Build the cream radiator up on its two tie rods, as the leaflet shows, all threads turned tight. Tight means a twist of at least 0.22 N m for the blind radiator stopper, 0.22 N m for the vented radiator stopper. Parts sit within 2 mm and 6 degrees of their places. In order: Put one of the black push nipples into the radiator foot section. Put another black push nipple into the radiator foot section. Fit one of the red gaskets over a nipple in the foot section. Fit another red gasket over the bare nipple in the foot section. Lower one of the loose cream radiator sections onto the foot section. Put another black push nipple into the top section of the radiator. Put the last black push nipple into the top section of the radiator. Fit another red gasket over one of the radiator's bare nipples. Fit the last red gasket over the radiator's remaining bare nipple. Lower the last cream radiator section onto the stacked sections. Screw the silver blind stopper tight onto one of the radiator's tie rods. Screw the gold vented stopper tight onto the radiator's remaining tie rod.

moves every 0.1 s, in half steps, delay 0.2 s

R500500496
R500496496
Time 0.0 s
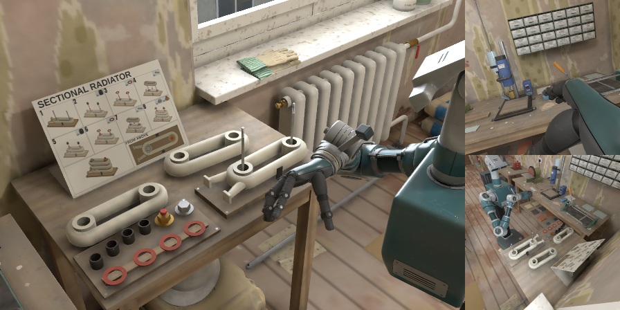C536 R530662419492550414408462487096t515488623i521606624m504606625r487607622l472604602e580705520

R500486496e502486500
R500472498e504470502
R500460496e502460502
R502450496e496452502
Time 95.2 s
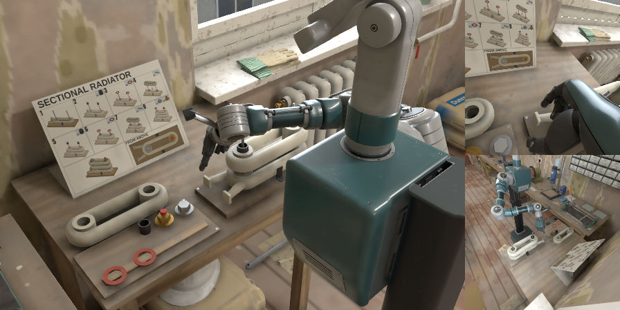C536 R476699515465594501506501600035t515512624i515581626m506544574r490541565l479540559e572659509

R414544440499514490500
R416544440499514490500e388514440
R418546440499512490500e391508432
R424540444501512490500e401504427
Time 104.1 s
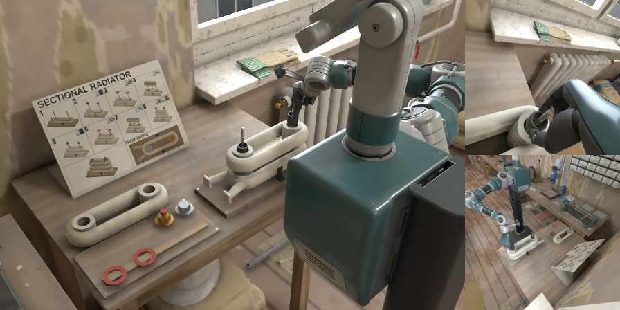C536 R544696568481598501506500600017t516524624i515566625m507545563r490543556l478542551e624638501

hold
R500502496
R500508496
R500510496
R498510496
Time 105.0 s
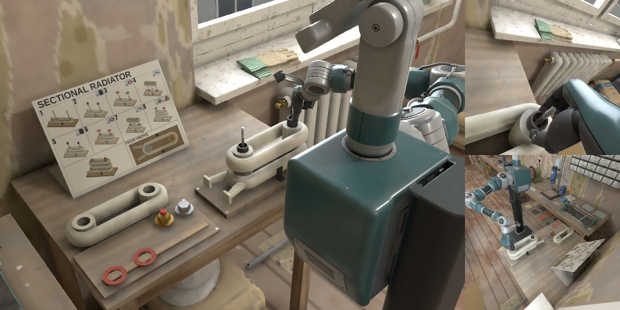C536 R543699568481598501506500600017t516524624i515566625m507545563r490543556l478542551e624639502

hold
hold
hold
Rt500512498i501490498
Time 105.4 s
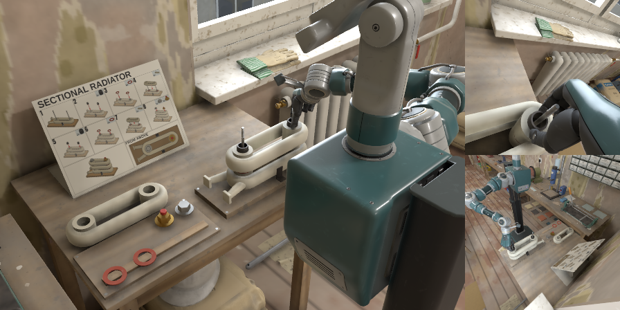C536 R543701567481598501506500600017t516524624i515566625m507545563r490543556l478542551e624639502

Rt500504499i500496499
R500496498t500499500i500501500
R500492498t500498500
R500482496t500498500i500501500
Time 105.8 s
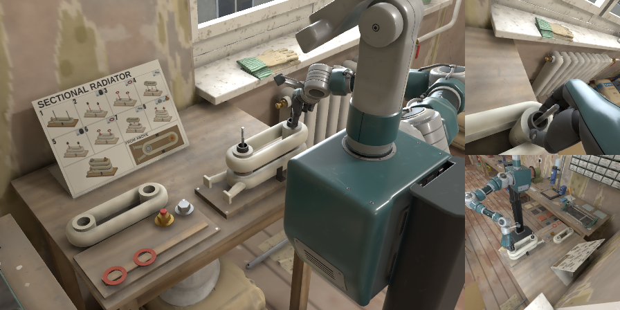C536 R543701567481598501506500600018t515523624i515567625m507545563r490543556l478542551e624639502

R498468496t500498500i500502500
R498444496t500495500i500507500m500500502r500499501l500499501
R496422494t500490500i500512500m500499506r500499502e502476502
R483412481500498500500t500486500i500516500m500498507r500499505l501498505
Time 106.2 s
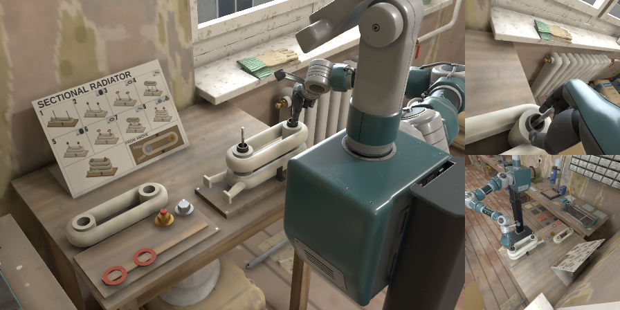C536 R543696567481598501506500600021t515521624i515569625m507545563r490543556l478542551e624639501

R467420463500496502500t500488500i500514500m500499507r500499504l501499504
R446448444500492504500m500500505r500499507l501498504
R431478429498490506500m500500504l500499504
R424494420498490506500r500499504l500500504
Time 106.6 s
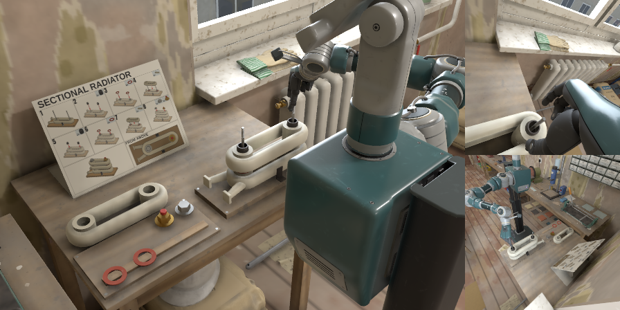C536 R539680563480598501504500600043t515507624i515587626m507543571r490541560l479540555e624634502

R424500418500490504500r500500502
R424500418500490504500e463510519
R424500420500490506500e454508521
R421498422498490506500
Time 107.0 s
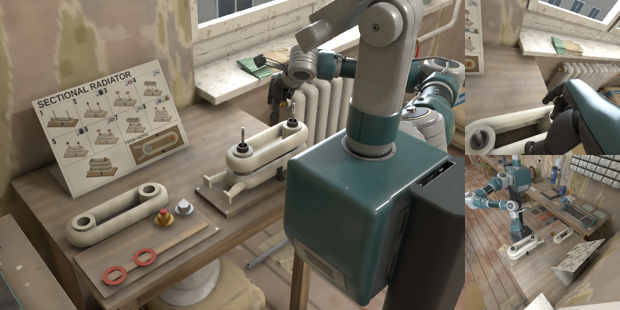C536 R523678546476597499497500600046t515505624i515589625m507543574r490540565l478539559e619637505

R422500420498490506500
R424504420500490506500
R426510420500490506500
R425516422498488506500e437520513
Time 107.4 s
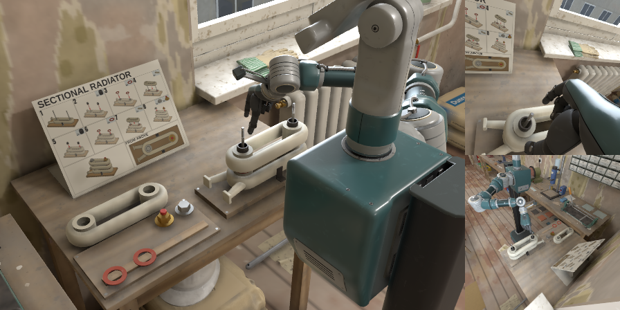C536 R507678530472596496489501599046t515505624i515589625m507543574r490540566l479539559e607640510

R425524422498488506500
R427532425500490506500
R429542425500490506500
R431548429500490506500
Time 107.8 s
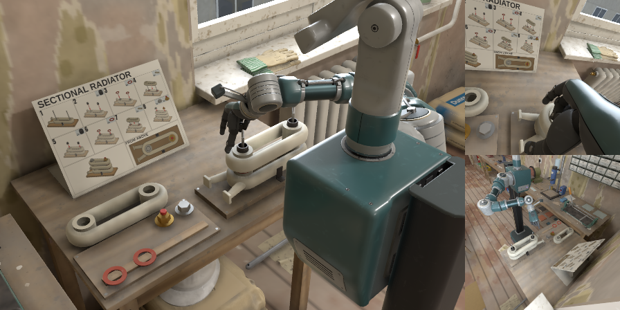C536 R491683513469595492481502598046t515505624i515589625m507543574r490540566l479539559e593645512

R433554431498490506500e436538491
R435556431498490506500e439536488
R437556433500490506500e441540482
R437558433500490506500e441544478
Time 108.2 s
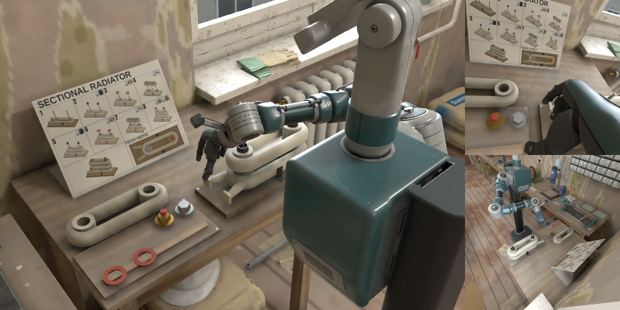C536 R476693499466593489474502597046t515505624i515589625m507543574r490540566l479539559e578653511

R437560433500490506500e442544474
R437558433500490506500e442542470
R435556433500490506500e442540466
R435558433500490506500e443540462
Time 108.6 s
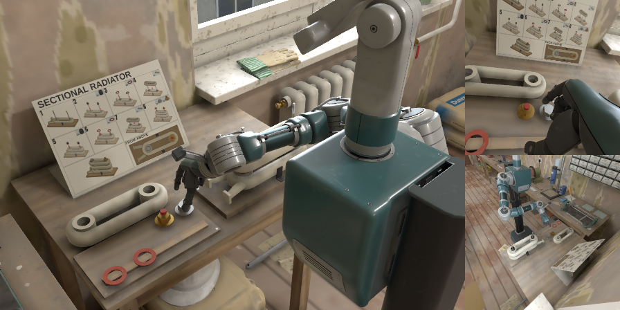C536 R463706485463592486467501594046t515505624i515589625m507543574r490540566l479539559e565662507

R437558433500490506500e445538460
R442554440500492506500e451534460
R450548446500492506500e459528461
R461534459500494504500e468520470
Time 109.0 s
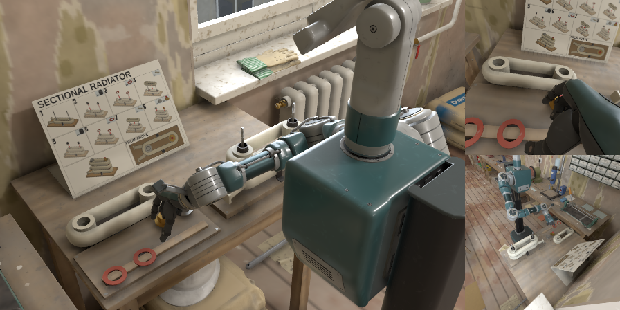C536 R449718471461590482460501592046t515505624i515589625m507543574r490540566l479539559e552671498

R474524470500496502500e478512478
R487510485500498502500
R496502494
hold
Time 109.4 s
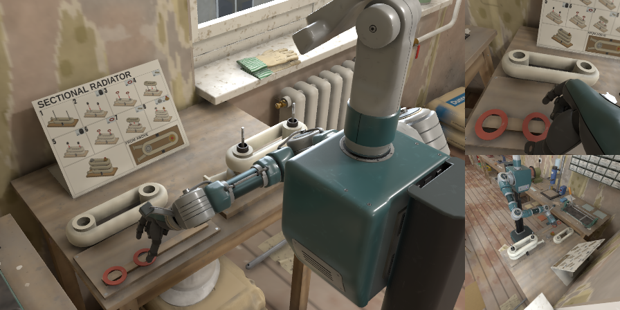C536 R442725463459589480457500590046t515505624i515589625m507543574r490540566l479539559e545675492

hold
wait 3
R502500500
hold
R500500498
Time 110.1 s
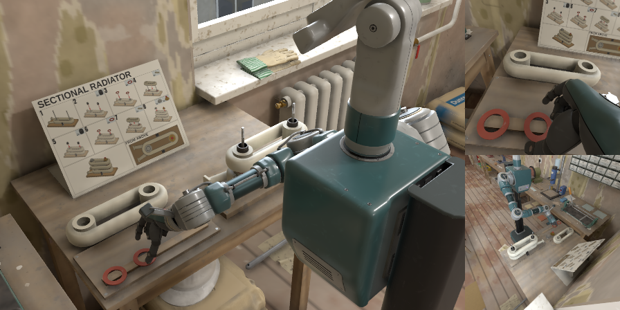C536 R442725463459589480457500590046t515505624i515589625m507543574r490540566l479539559e545675491

hold
hold
R498512500
R498524504
R498532504
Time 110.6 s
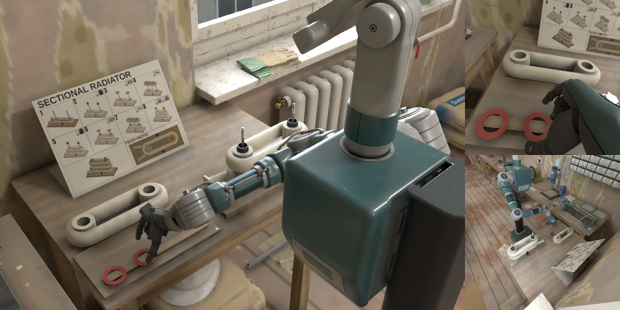C536 R442725463459589480457500590046t515505624i515589625m507543574r490540566l479539559e545675491

R498530502
R498526500
R500522498
hold
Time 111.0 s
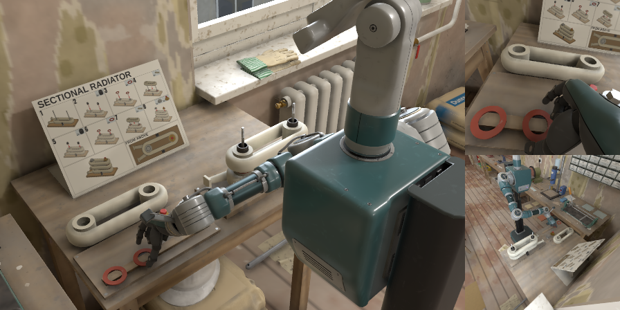C536 R441731464459589480457500590046t515505624i515589625m507543574r490540566l479539559e545678490

R500504498
hold
hold
Rt500502500i500498500
Rt500505500i500496500
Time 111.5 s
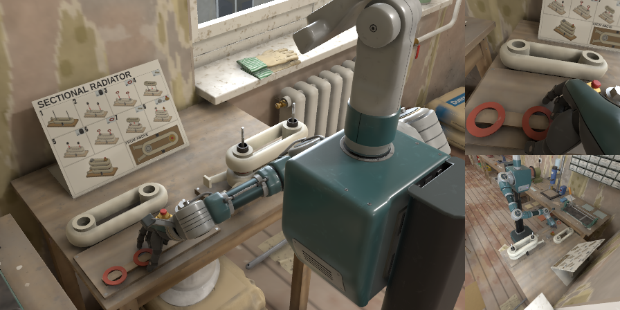C536 R441734464459589480457500590046t515505624i515589625m507543574r490540566l479539559e546679489

Ri500496500
Rt500504500i500496500
Rt500499500i500495500
hold
Ri500495500
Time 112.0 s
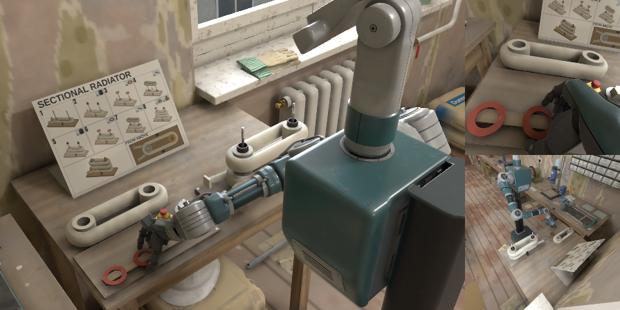C536 R441734464459589480457500590041t515507624i515584625m507543574r490540566l479539559e546679489

Ri500495500
Ri500495500
Ri500495500
Ri500495500
